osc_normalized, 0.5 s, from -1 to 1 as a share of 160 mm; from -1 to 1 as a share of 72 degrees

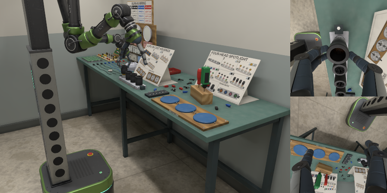R 279 -478 1128, 4 13 -99, -46 88 10, 126, tips 0 -75 146, 12 74 147, -12 74 147. L 534 253 916, -4 0 -100, 99 -11 -4, 48, tips 0 32 145, 12 -33 146, -12 -33 146. Base. Camera -251 -1620 1380, 43 83 -34, 88 -47 -2

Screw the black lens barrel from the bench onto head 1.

[0.000, 0.000, 0.000, 0.000, 0.000, 0.000, -1.00, 0.000, 0.000, 0.000, 0.000, 0.000, 0.000, 0.000, 0.000, 0.000, -0.004, -0.004, -0.082, 0.000, 0.000, 0.000, 0.47, 0.000, 0.000, 0.000, 0.000, 0.000, 0.000, 0.000, 0.000, 0.000, 0.000, 0.000, 0.000]
